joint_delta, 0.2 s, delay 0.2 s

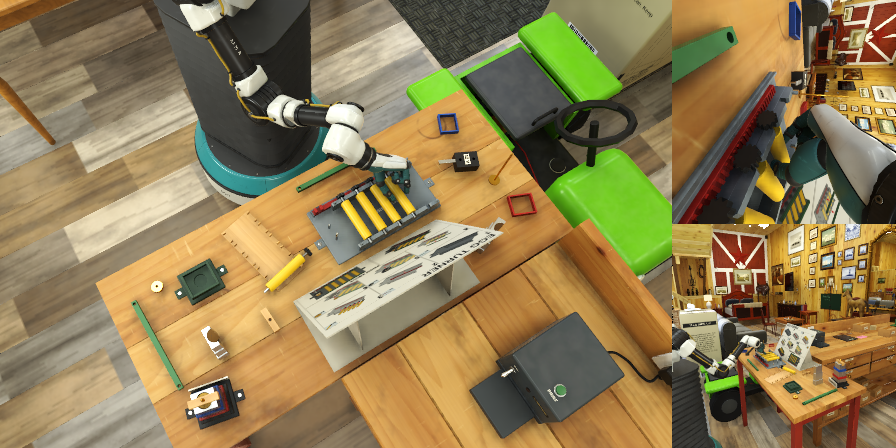R joints 38 8 93 25 -72 -76, 675 -254 36, 63 -32 -71, 45 90 0, 16, tips 15 26 124, 15 68 125, 6 45 63, -10 43 56, -22 42 51. Torso joints 272. Base. Camera 816 -847 1315, -17 32 -93, 84 54 3

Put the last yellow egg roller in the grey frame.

R511502513498478512501t500500500i500501500m500498509r500498506l501498505 B500500500
